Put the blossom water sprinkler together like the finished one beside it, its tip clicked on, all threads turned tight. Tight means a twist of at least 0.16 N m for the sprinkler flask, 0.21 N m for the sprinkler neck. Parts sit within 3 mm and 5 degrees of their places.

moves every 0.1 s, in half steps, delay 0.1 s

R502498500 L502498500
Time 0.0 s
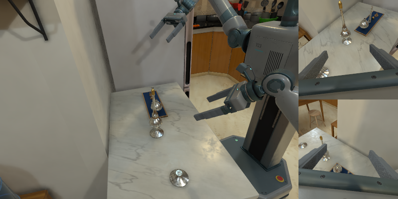C533 R508553490433554448438498578128e603499592 L546603392437562547558498581128e635615315

B501503500
B503510500
B506521500
B510533500
B513543500
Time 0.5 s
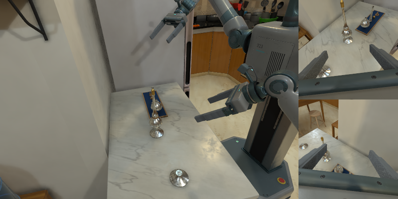C533 R508553486434554448438499578128e603499588 L546603388437563546558498581128e635615311

B515551500
B517557500
B519563500
B520566500
B520568500
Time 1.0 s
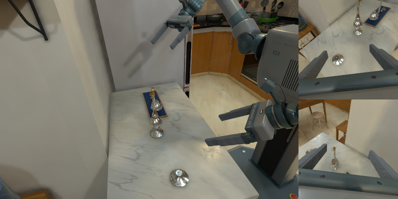C533 R510553455433554448438498578128e605499560 L548603357437562547558498581128e636615283

B520567500
B520565500
B518561500
B516555500
B514548500
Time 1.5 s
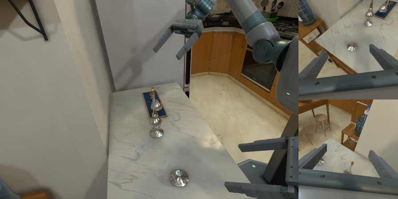C533 R513553417433554449438498578128e607499519 L551603319437562547558498581128e639615242

B512539500
B509529500
B506519500
hold
hold
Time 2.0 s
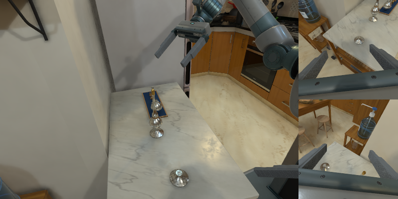C533 R514553402433554449438498578128e608499505 L552603304437562547559498581128e640615228

hold
hold
hold
hold
hold
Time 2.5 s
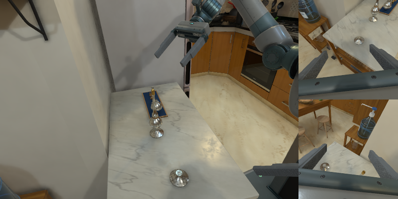C533 R513553404433554448438498578128e608499505 L551603305437562547558498581128e640615228

hold
hold
R499502508498504500500 L497504510
R495508516496508498500 L488514519502502502500
R487518531492518495500 L477530536504506504500
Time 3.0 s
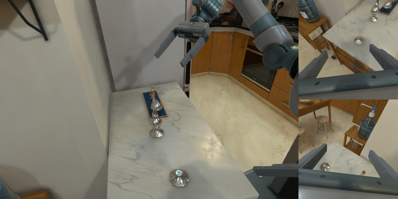C533 R513553404433554449439499579128e608499506 L551604306437562547559498581128e639616229

R482528545491524493500 L466542553504510506500
R477538560487532491500 L454556573506512506500
R472546570485538489500 L447564584505512508500
R470550578483542489500 L443572590507512509500
R470550578483544489500 L441572592507514511500
